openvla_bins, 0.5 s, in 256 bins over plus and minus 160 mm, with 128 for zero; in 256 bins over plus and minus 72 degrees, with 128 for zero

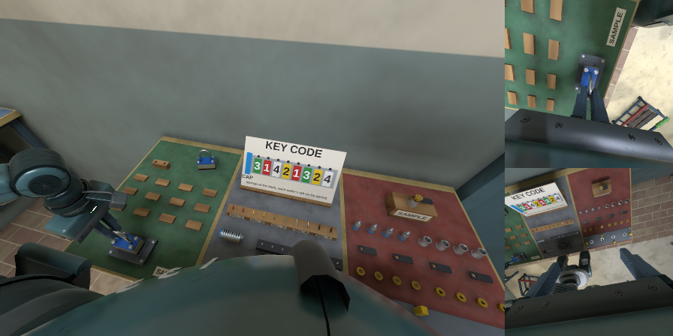R 312 -92 136, 0 67 74, 97 18 -16, 110. L -327 146 467, 0 67 75, -25 72 -64, 9. Base. Head 14 48. Camera 1410, 0 -67 -74

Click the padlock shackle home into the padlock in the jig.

128 128 128 128 128 128 255 128 134 135 128 128 128 0 128 128 128 128 128
